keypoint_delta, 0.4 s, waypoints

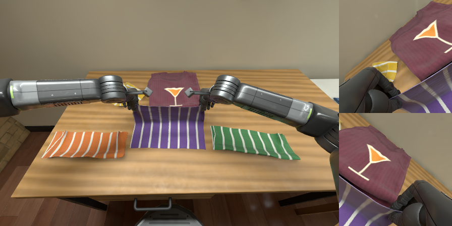R 149 464 423, 0 100 0, 0 0 100, 0, tips 15 44 124, 23 51 126, 3 46 125, -13 47 122, -27 49 110. L -155 462 422, 0 100 0, 0 0 -100, 0, tips 14 -43 125, 23 -51 126, 3 -47 125, -12 -47 122, -28 -49 110. Base. Head 0 46. Camera 1373, 0 76 65, 100 0 0

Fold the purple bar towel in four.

R499501484500501511500500511t503526487i496483492m502493496r500500500l500500500 L498502485500501506500499515t505470485i496518492m501508496r500499500l500500500 B500500500
